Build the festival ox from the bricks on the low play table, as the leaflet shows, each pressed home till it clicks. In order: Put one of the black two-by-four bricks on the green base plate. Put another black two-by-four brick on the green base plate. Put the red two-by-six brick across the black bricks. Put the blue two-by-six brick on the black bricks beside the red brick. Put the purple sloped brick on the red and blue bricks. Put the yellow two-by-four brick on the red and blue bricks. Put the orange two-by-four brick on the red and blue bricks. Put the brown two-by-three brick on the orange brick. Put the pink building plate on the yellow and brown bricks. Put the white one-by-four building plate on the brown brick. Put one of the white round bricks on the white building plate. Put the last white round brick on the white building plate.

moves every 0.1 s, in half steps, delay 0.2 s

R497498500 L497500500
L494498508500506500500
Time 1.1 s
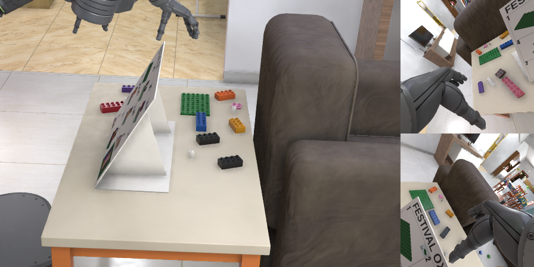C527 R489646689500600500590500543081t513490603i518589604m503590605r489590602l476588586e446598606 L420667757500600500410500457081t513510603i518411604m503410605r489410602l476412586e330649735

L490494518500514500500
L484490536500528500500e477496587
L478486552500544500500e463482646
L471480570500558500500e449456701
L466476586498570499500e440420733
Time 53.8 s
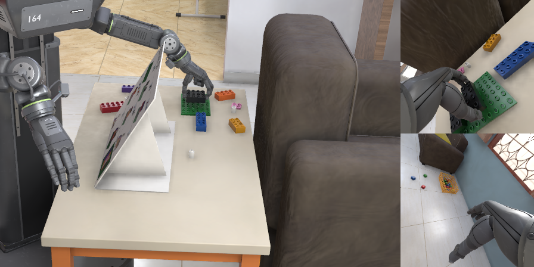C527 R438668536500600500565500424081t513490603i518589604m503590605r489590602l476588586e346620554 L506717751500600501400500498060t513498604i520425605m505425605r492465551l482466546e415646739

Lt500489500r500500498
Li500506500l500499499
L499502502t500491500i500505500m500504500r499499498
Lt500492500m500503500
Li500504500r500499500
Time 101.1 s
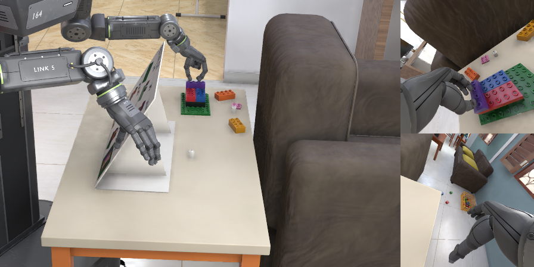C527 R473668562500600500588500452081t513490603i518589604m503590605r489590602l476588586e382620547 L505709769499600500403499475015t513476603i520448604m505449604r492465549l482466544e411660750

L497520503
L493502502t501500500i500497502m500499500
L493486502t501502501i500496503r500500501l501501501
L495484503t501503502m500498501r500501502
L497486503t500507502i500496502m500497501r500502507l501502506
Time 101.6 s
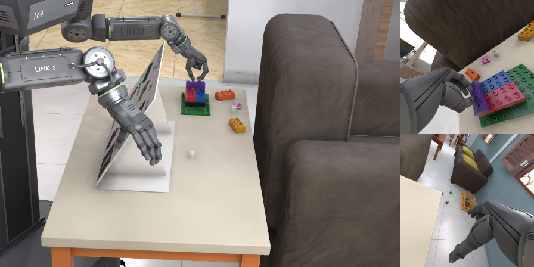C527 R473668562500600500588500452081t513490603i518589604m503590605r489590602l476588586e382620547 L505709769500600500403500475007t512469602i520450603m505449604r492464548l482465544e410660750

Lm500497501
hold
hold
Lr500500501
L500498500500502500500t500502500i500498500m500498500
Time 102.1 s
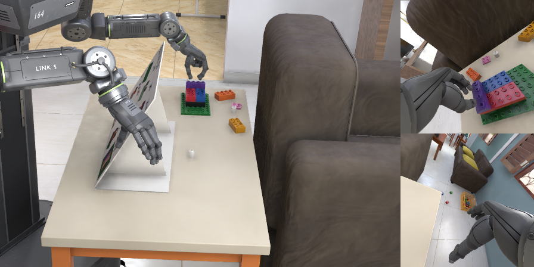C527 R473667562500600500588500453081t513490603i518589604m503590605r489590602l476588586e382620547 L505707770499600501403499475019t512476604i520445606m505445605r492466555l483467549e410660750

L505492491500508500500t500508500i500492500m500492500
L512486479500516500500t500513500i500487500m500487500
L521486462500530500500t500516500i500484500m500484500
L530490447500542500500t500518500i500483500m500483500
L542496431498556499500t500518500i500483500m500483500
L549502416498568499500t500516498i500485498m500484500
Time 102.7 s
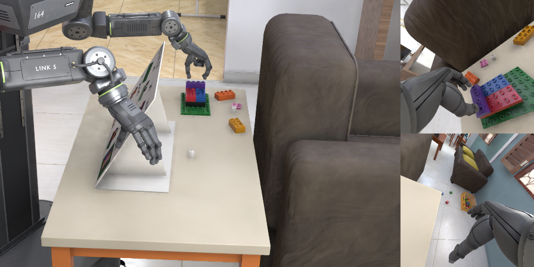C527 R473667562500600500588500452081t513490603i518589604m503590605r489590602l476588586e381620547 L507706767499600501402499482044t512489605i520432606m505432605r492466555l483467550e411659752

L555508408498574499500i500491498
L556512404498578499500
L557514402497580500500e592482527
L557516402497580500500
L559516403498580499500
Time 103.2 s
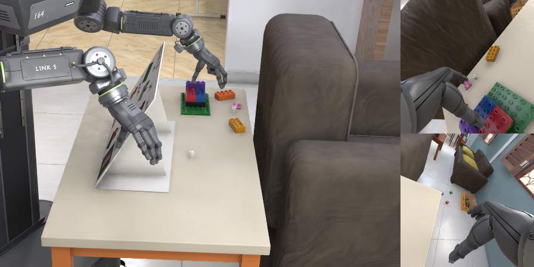C527 R473667562500600500588500452081t513490603i518589604m503590605r489590602l476588586e381620547 L516706751499600501404499527081t512509603i520413605m505411605r492466555l483467550e421655760

L559520403498580499500
L559522403498580499500
L559524406498578499500
L554524415498570499500
L545522426498560499500
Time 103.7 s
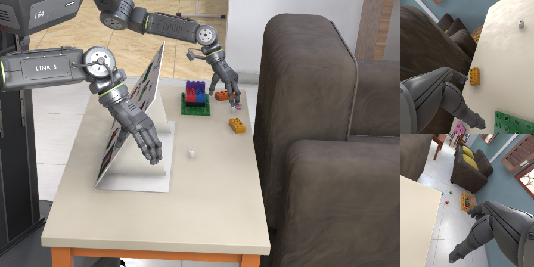C527 R473667562500600500588500452081t513490603i518589604m503590605r489590602l476588586e381620547 L528711731499600501432499573081t512510603i520412605m505411605r492466555l483467550e443653761

L534522443497546500500
L523520459498532499500
L513514477498520499500
hold
L501502496
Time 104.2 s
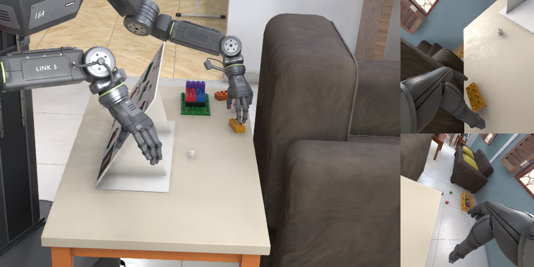C527 R473668562500600500588500452081t513490603i518589604m503590605r489590602l476588586e381620547 L537716717499600500465499594081t512510603i520412605m505411605r492466555l483467550e461653750

hold
hold
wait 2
L500520497t500493502i500502501m500502500
L501538498500498500500t500489502i500508501m500508500
L503540497i500512500m500512500
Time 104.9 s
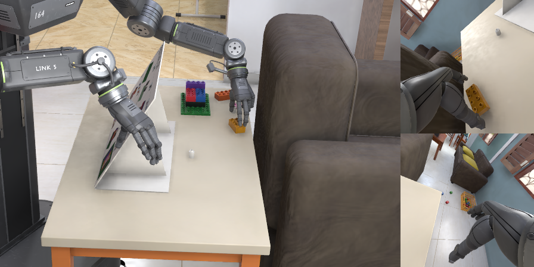C527 R473668562500600500588500452081t513490603i518589604m503590605r489590602l476588586e381620547 L538717716500600500469500595081t512510603i520412605m505411605r492466555l483467550e463653748

L501530498m500512500
Lt500496500i500502500m500505500
Li500501500m500503500
L499502502t500501500m500501500
Lt501491501i500507500m500506500r500500499l500500499
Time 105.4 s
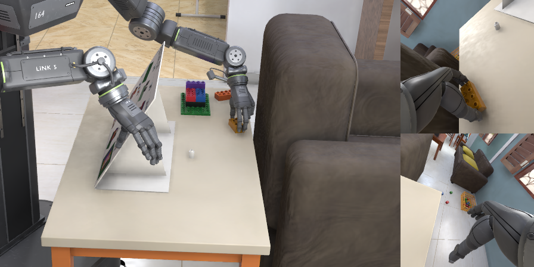C527 R473668562500600500588500452081t513490603i518589604m503590605r489590602l476588586e381620547 L538723715500600500468500595063t512499605i520424605m505424605r492466555l483467550e465654744

Lt501479500i499511500m500511499r500500497l500500498
Lt501474498i499512500m500512498
L499498502t501477499i499511500m500510499r500500498l500500498
L497490503500498500500t501479499r500500498l501500498
L494480508500494500500t501481499i500510500r500500498
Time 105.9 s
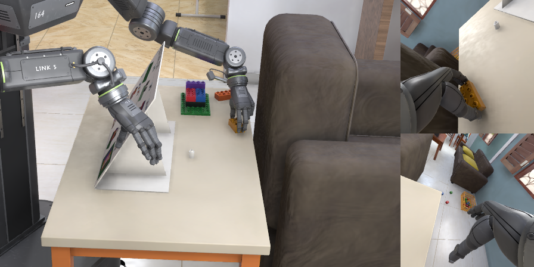C527 R473668562500600500588500452081t513490603i518589604m503590605r489590602l476588586e381620547 L538724715500600500468500595058t512497605i520426605m505426605r492466553l482467548e465654744

L487470515500488500500t501482499r500500498l500500498
L478466523500480500500m500509499r499500498l500500498
L470464537500468500500t500483500i499509500r499500498
L460460552500456500500t500484500i499508500m499508499r500499498l500499498
L448456566498444499500
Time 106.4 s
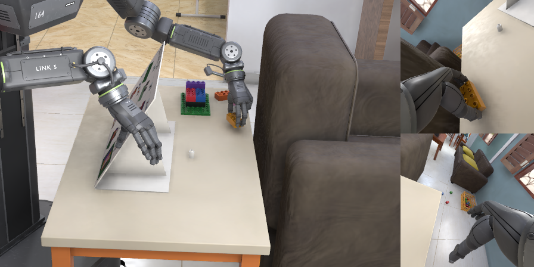C527 R473668562500600500588500453081t513490603i518589604m503590605r489590602l476588586e381620547 L536719718500600500461500592059t513497605i520426606m506426605r492466550l482467545e461654748

L439454577498434499500m500507499e387492565
L434456586500428500500r500499499l500499499e379492553
L432460589500426500500
L431464593500424500500
L431468593500424500500
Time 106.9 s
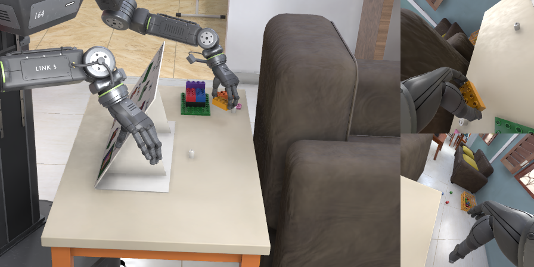C527 R473667562500600500588500452081t513490603i518589604m503590605r489590602l476588586e381620547 L526711732500600500428500569059t512498605i520426606m505426605r492465548l482466543e442653761

L431472593500424500500
L432476592502424501500
L436482584502430501500
L445490574502438501500
L456498557502452501500
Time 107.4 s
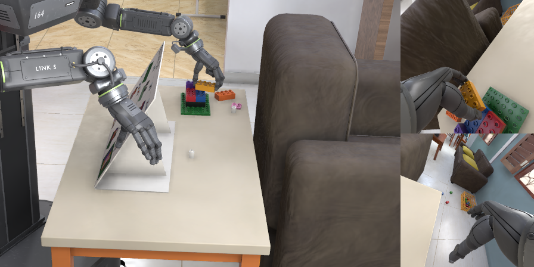C527 R473668562500600500588500453081t513490603i518589604m503590605r489590602l476588586e381620547 L513705749500600499403500525059t512498605i520426606m506426605r492465547l482465543e419653763

L469506541502466501500
hold
L488504511
hold
L496500502
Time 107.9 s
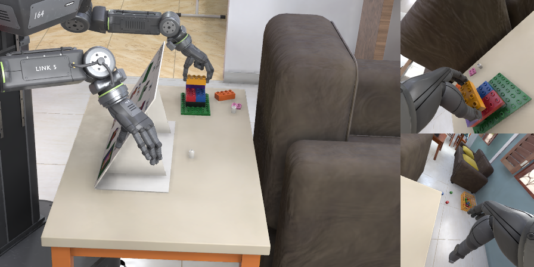C527 R473668562500600500588500452081t513490603i518589604m503590605r489590602l476588586e381620547 L506705759499600500400499498059t512498605i520426606m506426605r492465547l482465543e409655757

hold
hold
L502506501
L502512501
L502520501
L502526501
